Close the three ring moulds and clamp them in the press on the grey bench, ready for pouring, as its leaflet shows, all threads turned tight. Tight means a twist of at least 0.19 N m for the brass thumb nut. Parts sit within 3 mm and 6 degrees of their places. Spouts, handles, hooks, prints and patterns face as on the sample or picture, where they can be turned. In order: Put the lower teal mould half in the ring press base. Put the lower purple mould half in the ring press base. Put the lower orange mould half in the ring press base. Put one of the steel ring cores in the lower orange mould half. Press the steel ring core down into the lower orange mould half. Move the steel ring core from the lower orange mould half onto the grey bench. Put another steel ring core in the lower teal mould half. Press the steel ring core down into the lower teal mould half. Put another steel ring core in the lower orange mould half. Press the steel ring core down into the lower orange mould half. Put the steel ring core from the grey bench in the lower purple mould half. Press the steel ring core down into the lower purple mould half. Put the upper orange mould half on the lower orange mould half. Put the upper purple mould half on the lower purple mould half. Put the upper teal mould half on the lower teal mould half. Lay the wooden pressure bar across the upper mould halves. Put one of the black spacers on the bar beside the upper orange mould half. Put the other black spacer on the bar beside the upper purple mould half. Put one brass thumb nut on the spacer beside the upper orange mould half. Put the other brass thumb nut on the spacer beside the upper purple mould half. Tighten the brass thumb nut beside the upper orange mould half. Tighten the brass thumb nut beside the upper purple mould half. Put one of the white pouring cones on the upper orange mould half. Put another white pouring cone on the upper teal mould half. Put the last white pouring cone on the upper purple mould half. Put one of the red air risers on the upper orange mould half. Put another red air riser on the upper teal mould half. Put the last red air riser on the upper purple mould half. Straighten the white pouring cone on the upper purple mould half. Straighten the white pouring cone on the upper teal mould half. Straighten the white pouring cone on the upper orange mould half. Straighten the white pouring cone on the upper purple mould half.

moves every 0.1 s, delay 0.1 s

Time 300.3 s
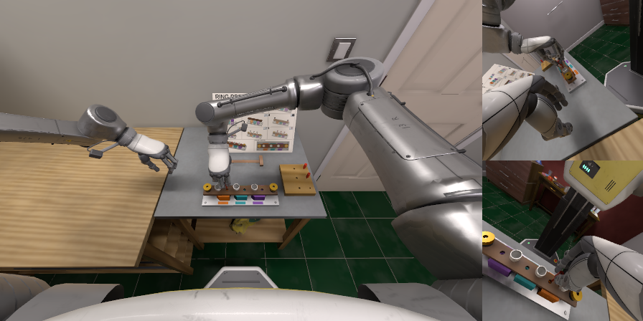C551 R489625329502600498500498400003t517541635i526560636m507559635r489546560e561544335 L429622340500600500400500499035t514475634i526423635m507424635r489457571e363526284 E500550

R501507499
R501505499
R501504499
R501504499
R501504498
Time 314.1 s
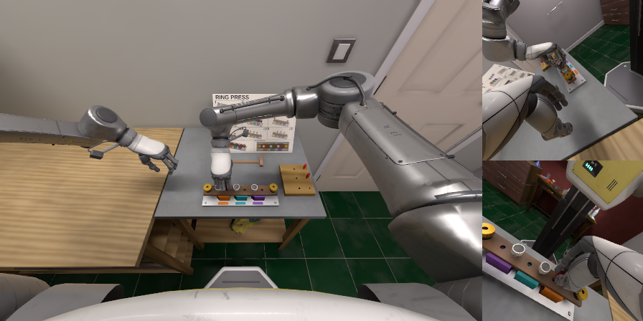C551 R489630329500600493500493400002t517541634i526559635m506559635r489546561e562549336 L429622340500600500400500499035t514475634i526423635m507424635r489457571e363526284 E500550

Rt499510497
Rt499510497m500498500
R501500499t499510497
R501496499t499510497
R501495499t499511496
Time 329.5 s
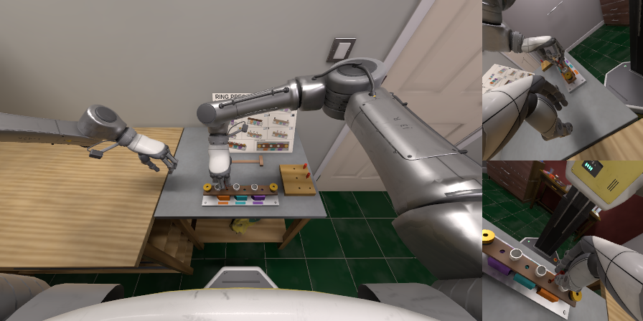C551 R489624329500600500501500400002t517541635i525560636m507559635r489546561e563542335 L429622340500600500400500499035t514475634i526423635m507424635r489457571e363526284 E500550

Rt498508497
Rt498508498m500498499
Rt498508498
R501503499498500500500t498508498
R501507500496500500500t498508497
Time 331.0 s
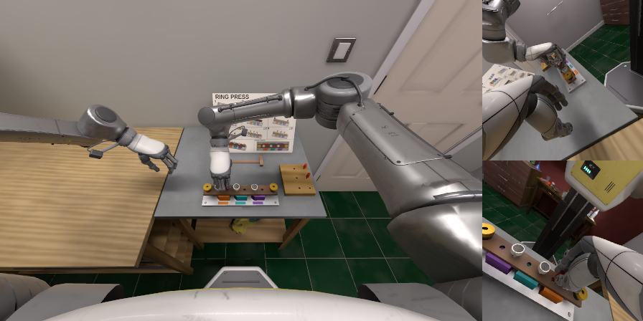C551 R489630329501600491501491400002t517541634i526559636m507558635r489546561e561550336 L429622340500600500400500499035t514475634i526423635m507424635r489457571e363526284 E500550

Rt498511496i498493497m500498499r500500499
Rt498512496
Rt498511496
R501499499t498511497
R501495499t498511497
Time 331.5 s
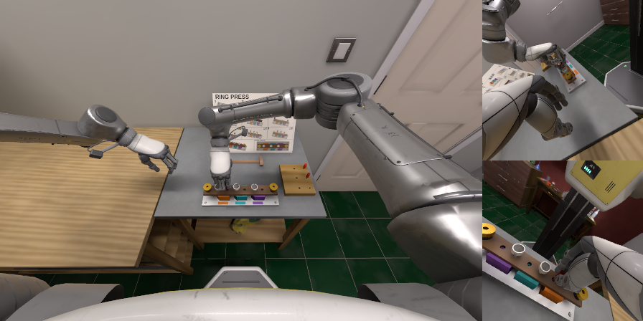C551 R489630329501600491501491400002t517541634i526559635m506558634r489546561e561550336 L429622340500600500400500499035t514475634i526423635m507424635r489457571e363526284 E500550

R501495499t498511497
R502496498t497511496
R502500498t497511496i498492497e497499500
R502502499t497511496
R501504499t497510496
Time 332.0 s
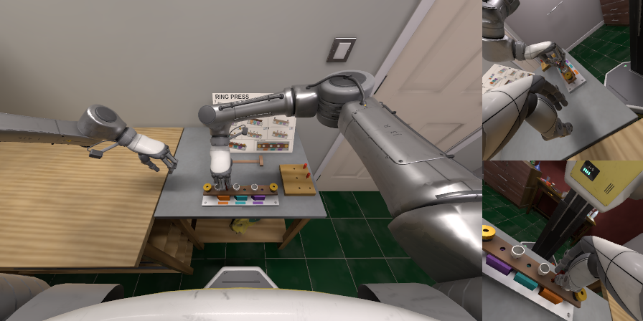C551 R489629329501600491501491400002t517541634i526559636m507559635r489546561e561549336 L429622340500600500400500499035t514475634i526423635m507424635r489457571e363525284 E500550

R501504499t497510496
R501503499t497510496
Rt497510497
Rt497511497m500498500
Rt497511497
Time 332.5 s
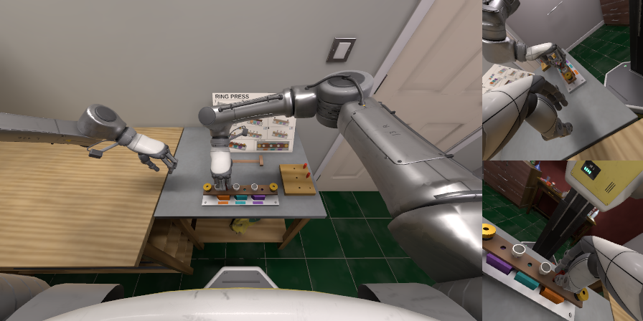C551 R489630329501600491501491400002t517541634i526559635m506558634r489546561e561549336 L429622340500600500400500499035t514475634i526423635m507424635r489457571e363525284 E500550

Rt497511497
R501499499t497510496
R501495499t497510496
R500495499t497511497
R499497500t497511497
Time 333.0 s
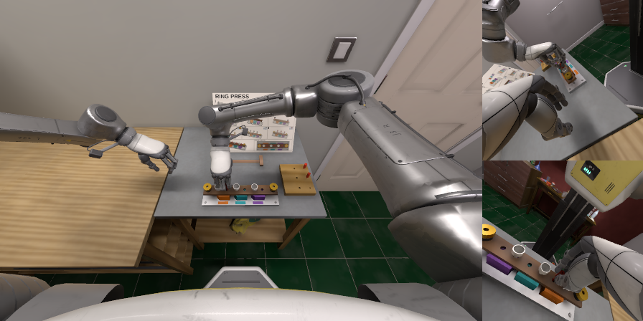C551 R489629329501600491501491400002t517541634i526559635m506558635r489546561e561549336 L429622340500600500400500499035t514475634i526423635m507424635r489457571e363525284 E500550

R499500499t497511497
R500502499t497511497
R501504499t497511496
R501504499t497511496
R501503499t497511496
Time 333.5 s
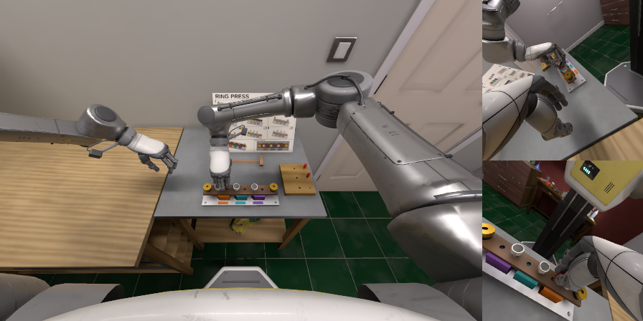C551 R489629329501600491501491400002t517541635i526559635m507559635r489546561e560549336 L429622340500600500400500499035t514475634i526423635m507424635r489457571e363525284 E500550

Rt497510497
Rt497510497
Rt496510497
Rt496511496
R502498499t496511496
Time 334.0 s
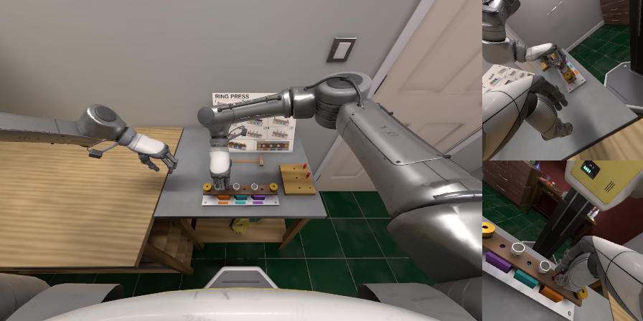C551 R488630329501600491501491400002t517541635i526559635m506558635r489546561e560550336 L429622340500600500400500499035t514475634i526423635m507424635r489457571e363525284 E500550

R502494498t496511496
R502494498t496511497
R502495497t496511497
R502500497t496511497
R501503498t496511496e496500500
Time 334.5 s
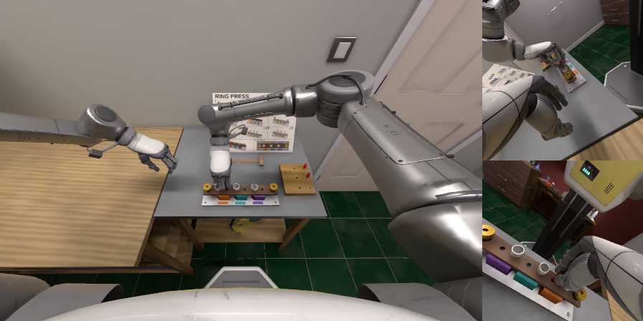C551 R489628329501600491501491400002t517541635i526559635m507559635r489546561e561549335 L429622340500600500400500499035t514475634i526423635m507424635r489457571e363525284 E500550

R501504499t496511496
R501504499t496511496
Rt496510496
Rt496510497
Rt496510497
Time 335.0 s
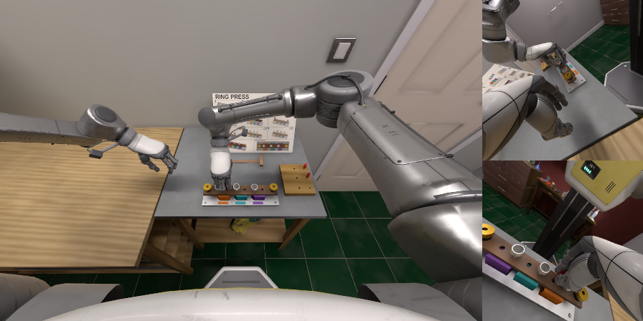C551 R489630329501600491501491400002t517541634i526559635m506558635r489546561e561549336 L429622340500600500400500499035t514475634i526423635m507424635r489457571e363526284 E500550

Rt496511497
Rt496511496
R501499499t496511496
R501495499t496511496
R501495500t496511497
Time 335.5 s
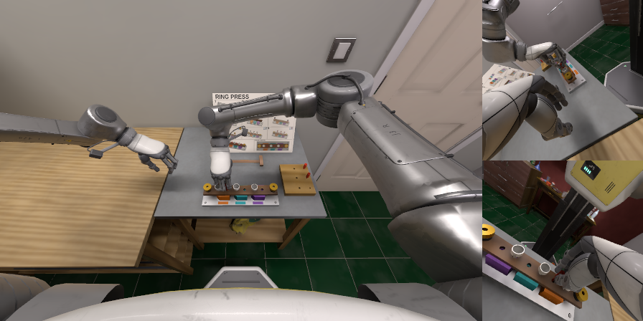C551 R489629329501600491501491400002t517541634i526559635m506559635r489546561e561549336 L429622340500600500400500499035t514475634i526423635m507424635r489457571e363526284 E500550

R501497501t496511497
R501500501t496511497
R501502500t496511496
R501504499t496511496i498493498
R501504499t496511496
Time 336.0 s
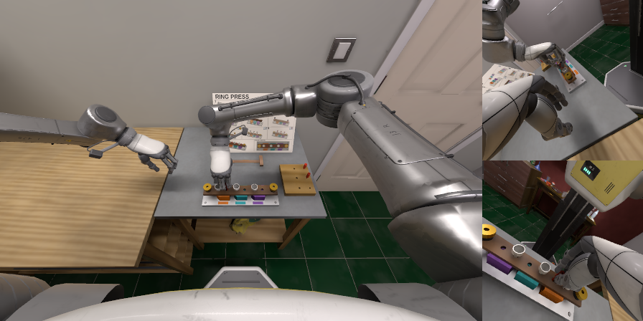C551 R489629329501600491501491400002t517541635i526559635m507559635r489546561e561549336 L429622340500600500400500499035t514475634i526423635m507424635r489457571e363526284 E500550

R501503499t496510496
Rt501511497i499493498m500496498
hold
hold
R501498499
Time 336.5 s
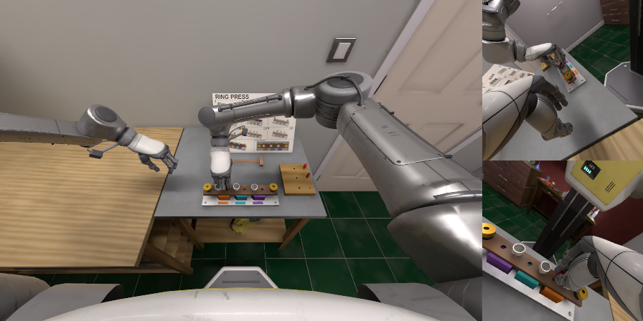C551 R489630329501600491501491400001t517542635i526559636m507558635r489546561e561550336 L429622340500600500400500499035t514475634i526423635m507424635r489457571e363526284 E500550

R501495498
hold
R500497497t501507497i498495498m500497498
R500500497t501507497
R500503498r500500501
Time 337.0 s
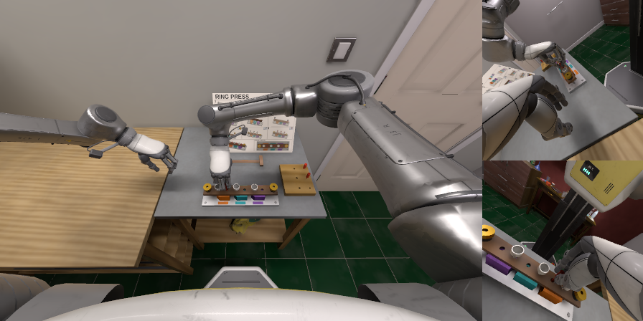C551 R489629329501600491501491400002t517541635i526560636m507559635r489546561e561549335 L429622340500600500400500499035t514475634i526423635m507424635r489457571e363526284 E500550

R501504499m500498499
R501504499
hold
Rt501510497m500497499
Rt501511497i499494498r500500499
Rt501511497
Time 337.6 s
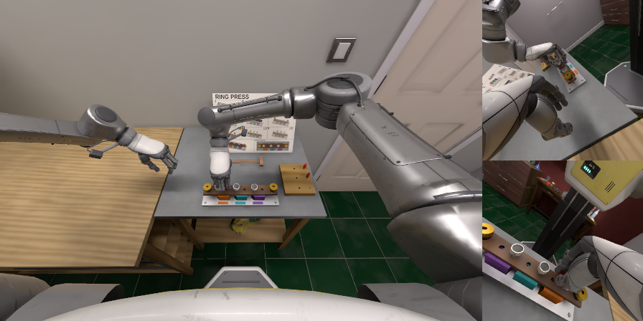C551 R489630329501600491501491400002t517541634i526559636m507558634r489546561e561550336 L429622340500600500400500499035t514475634i526423635m507424635r489457571e363526284 E500550

Rt501511497m500496499
R502498500t501510497
R503495500t501510497
R502492499e498494500
R501489499t501508497i498495498m500497498
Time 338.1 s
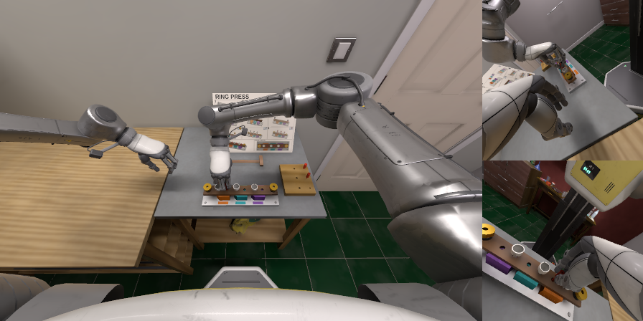C551 R489629329501600491501491400002t517541634i526559636m507559635r489546561e561549335 L429622340500600500400500499035t514475634i526423635m507424635r489457571e363526284 E500550

R501484499
R501482499r500500501
R501488499t501508498
R501495499
hold
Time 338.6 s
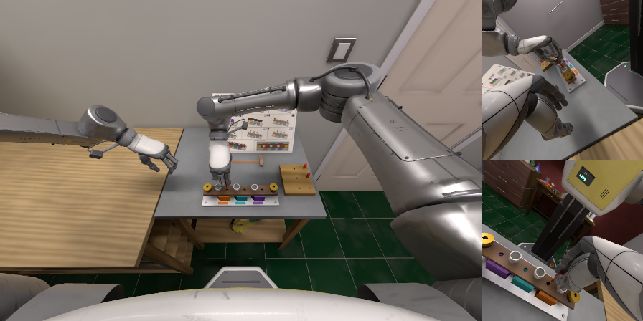C551 R489623329501600491501491400002t517541634i526560636m507559635r489546561e562545336 L429622340500600500400500499035t514475634i526423635m507424635r489457571e363526284 E500550

hold
R501505498500500499500
R501509498501500499500
R500511499501500499500
R500510499501500499500e492503500
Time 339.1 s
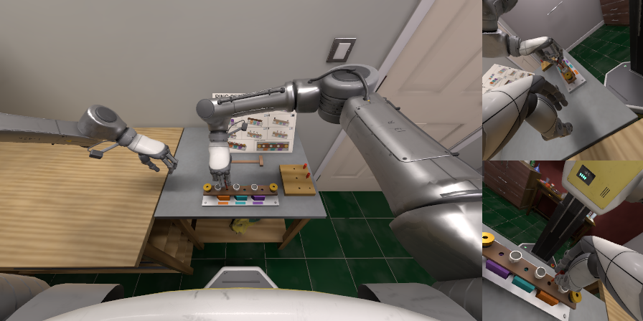C551 R489625329502600491501491400002t517541635i526560636m507559635r489546561e561546336 L429622340500600500400500499035t514475634i526423635m507424635r489457571e363526284 E500550

R501509499e495503501
R501507499
R501506499
R501504499
R501504499
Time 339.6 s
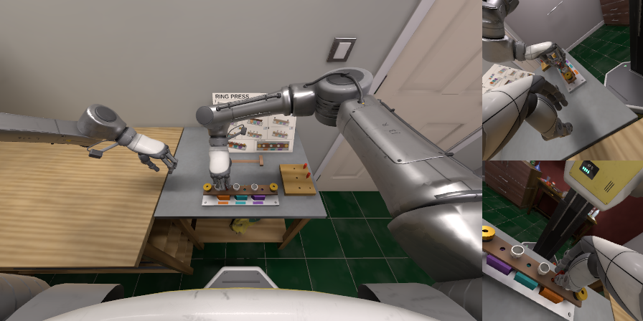C551 R489629329503600492501492400002t517541635i526560636m507559635r489546561e560548335 L429622340500600500400500499035t514475634i526423635m507424635r489457571e363525284 E500550

R501504499
Rt501509497
Rt502510497m500496499
Rt502511496i499494498r500500499
hold
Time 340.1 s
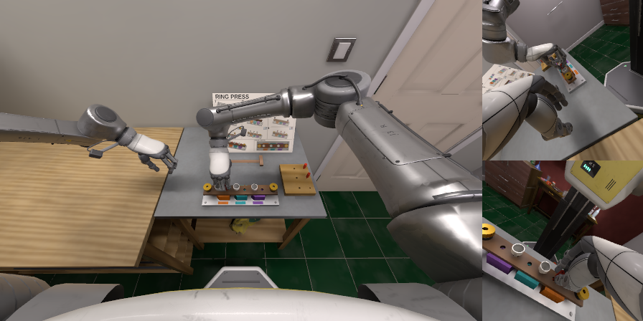C551 R489630329503600492501492400002t517541634i526560636m507559635r489546561e559549336 L429622340500600500400500499035t514475634i526423635m507424635r489457571e363526284 E500550

Rt502513496i498493498m499495498
Rt502516495i497491497m499493497
R501502499t502517494m499492496
R501503499t502516494i498490496m500493497
R501505499t502516494
